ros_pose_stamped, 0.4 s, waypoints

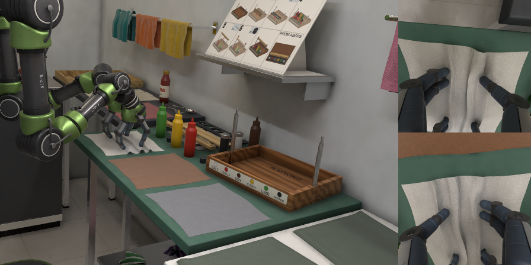R 454 -71 17, 0 0 -100, -100 2 0, 55, tips 0 -37 145, 12 36 146, -12 35 146. L 455 61 16, -1 0 -100, 100 -1 -1, 54, tips 0 36 145, 12 -35 146, -12 -35 146. Base. Camera -183 -1454 532, 53 80 -28, 84 -53 10
right_pose: {position: {x: 0.4541, y: -0.0711, z: 0.0166}, orientation: {x: 0.701, y: -0.713, z: -0.003, w: 0.000}}
right_gripper: {position: 0.0551}
right_thumb: {thumb_x: 0.0000, thumb_y: -0.0370, thumb_z: 0.1451}
right_index: {index_x: 0.0115, index_y: 0.0357, index_z: 0.1461}
right_middle: {middle_x: -0.0115, middle_y: 0.0347, middle_z: 0.1462}
left_pose: {position: {x: 0.4553, y: 0.0612, z: 0.0163}, orientation: {x: -0.709, y: -0.705, z: 0.003, w: 0.002}}
left_gripper: {position: 0.0545}
left_thumb: {thumb_x: 0.0000, thumb_y: 0.0361, thumb_z: 0.1448}
left_index: {index_x: 0.0115, index_y: -0.0354, index_z: 0.1459}
left_middle: {middle_x: -0.0115, middle_y: -0.0355, middle_z: 0.1459}
base: {forward: 0.0000, left: 0.0000, turn_left: 0.000}

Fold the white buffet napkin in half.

right_pose: {position: {x: 0.4525, y: -0.0714, z: 0.0138}, orientation: {x: 0.704, y: -0.710, z: -0.004, w: 0.003}}
right_gripper: {position: 0.0128}
right_thumb: {thumb_x: 0.0000, thumb_y: -0.0141, thumb_z: 0.1407}
right_index: {index_x: 0.0115, index_y: 0.0173, index_z: 0.1438}
right_middle: {middle_x: -0.0115, middle_y: 0.0151, middle_z: 0.1432}
left_pose: {position: {x: 0.4541, y: 0.0620, z: 0.0132}, orientation: {x: -0.710, y: -0.705, z: 0.006, w: 0.006}}
left_gripper: {position: 0.0171}
left_thumb: {thumb_x: 0.0000, thumb_y: 0.0157, thumb_z: 0.1422}
left_index: {index_x: 0.0115, index_y: -0.0198, index_z: 0.1446}
left_middle: {middle_x: -0.0115, middle_y: -0.0196, middle_z: 0.1446}
base: {forward: 0.0000, left: 0.0001, turn_left: 0.000}
